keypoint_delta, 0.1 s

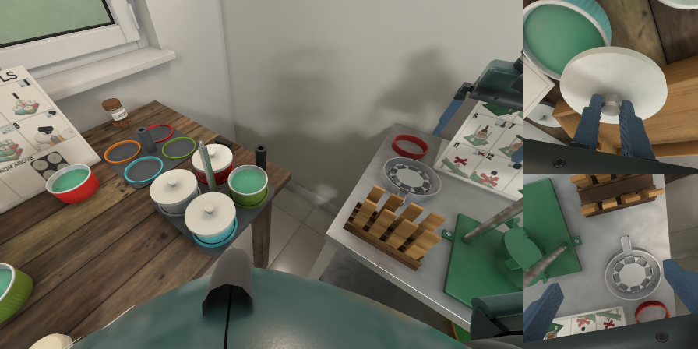R 390 244 306, 0 100 0, -78 0 62, 110. L -663 381 107, -42 90 -9, 21 0 -98, 20. Base. Camera 492, 0 74 67, 100 0 0

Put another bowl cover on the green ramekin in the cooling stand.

R500500500 L558499511496500517504500498 B500500500
